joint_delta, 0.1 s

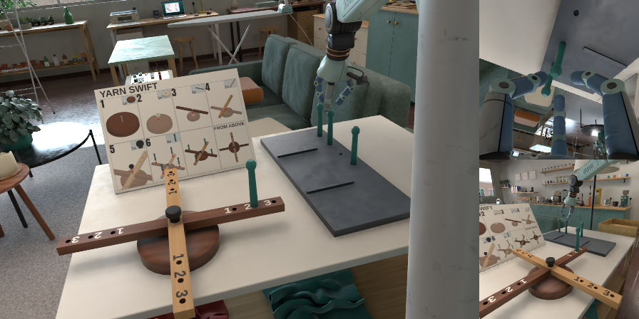R joints 7 50 57 1 48 -91, 708 -87 165, 29 -3 -96, 11 99 0, 36, tips 0 -26 146, 23 13 147, -23 13 147. Torso joints 268. Base. Camera -224 371 531, 87 -16 -47, -23 -97 -9

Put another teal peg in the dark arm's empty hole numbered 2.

R501505494500497499499t500500500i499500500m500500500
